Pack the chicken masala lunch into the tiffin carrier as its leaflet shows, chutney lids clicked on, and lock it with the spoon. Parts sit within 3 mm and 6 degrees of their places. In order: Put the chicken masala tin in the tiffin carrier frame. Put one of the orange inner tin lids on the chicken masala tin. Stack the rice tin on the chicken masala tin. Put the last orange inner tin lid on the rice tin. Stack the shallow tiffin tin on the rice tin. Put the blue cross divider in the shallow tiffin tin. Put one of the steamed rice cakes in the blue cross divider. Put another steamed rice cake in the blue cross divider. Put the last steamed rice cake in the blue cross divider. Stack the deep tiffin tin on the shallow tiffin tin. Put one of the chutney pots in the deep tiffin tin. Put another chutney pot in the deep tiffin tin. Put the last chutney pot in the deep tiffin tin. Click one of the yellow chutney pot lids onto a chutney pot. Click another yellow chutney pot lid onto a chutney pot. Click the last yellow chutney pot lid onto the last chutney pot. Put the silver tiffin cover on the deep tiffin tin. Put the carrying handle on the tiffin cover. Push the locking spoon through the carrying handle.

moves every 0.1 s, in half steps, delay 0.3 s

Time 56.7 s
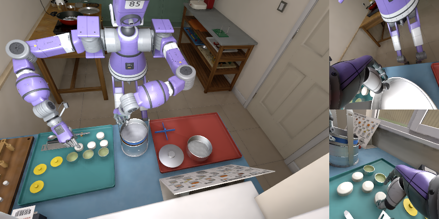C547 R405701369527596509554493416033t515514624i515580625m506543575r490540566e343617435 L465683392510598486568483429008t515465624i521440625m504443625r487441621e537618415

Li500504500r500504500
Li500504500
Lr500502500
Lt501487496i500505497m501504498r500504500
Lt502478492i499509495m501506497
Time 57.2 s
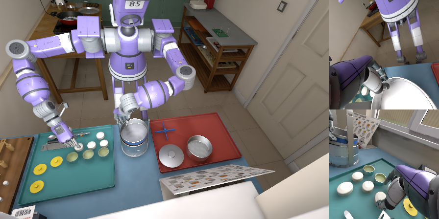C547 R405701369527596509554493416033t515514624i515580625m506543575r490540566e343617435 L465683392510599486568483429003t515466624i521446625m504449625r487448621e537618415

Lt502482493
Lt502481492i499510496m500507496
Lt502478490i500512494m500508495
Lt502477490m501509495
Lt503476490i500514494r500501500
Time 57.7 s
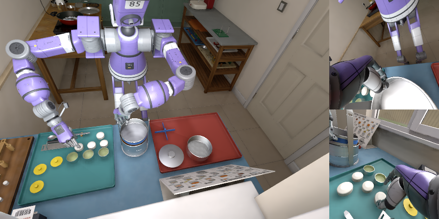C547 R405701369527596509554493416033t515514624i515580625m506543575r490540566e343617435 L465683392510599486568483429000t516462623i520448624m504450625r487452621e537618415

L500492500t503476489m501510495
L500488500t502475489
L500488500t502474488i497514493
Li497515493
Lt503473487
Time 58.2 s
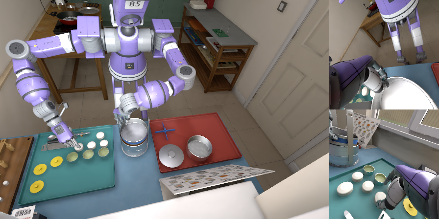C547 R405701369527596509554493416033t515514624i515580625m506543575r490540566e343617435 L465682392510599486568483429000t516462623i522449624m504450625r487453621e537618415

Lt504470485i502518491m502511494
Lt504468483i502519490
hold
L502500498i499518491
hold
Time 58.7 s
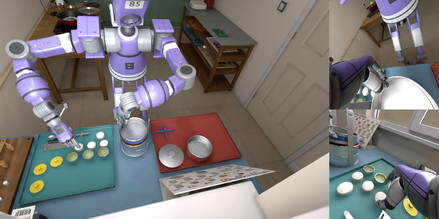C547 R405701369527596509554493416033t515514624i515580625m506543575r490540566e343617435 L465681392510599486568483429000t515461623i520448624m503450625r487453621e537618415

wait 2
L499502494496500501500
L497504487
L496506489496502501500
L497508495
L498506500
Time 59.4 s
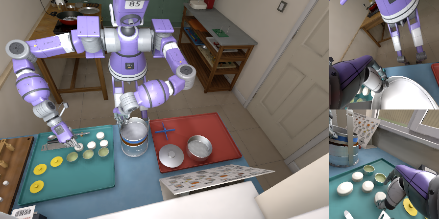C547 R405701369527596509554493416033t515514624i515580625m506543575r490540566e343617435 L465681392510599486568483429000t516461623i520448625m503450625r487453621e537618415

L500504498
L501502496
L501502494498500500500
L500506500492500498500
L499512506488500497500t501476489i499514493m502509495
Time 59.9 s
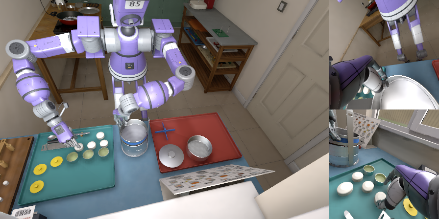C547 R405701369527596509554493416033t515514624i515580625m506543575r490540566e343617435 L465683390509598484568482429000t516461623i520448625m503451625r487453621e536619415

L499510506t500491497i500505498m501503499
L500506502496500499500t500501500i501500500m500499500r500499500
Li502499500m500499500r500498500
Lt500501500i500498500m499498500r500497500
Lt500501500i500498500m499497500r500497500
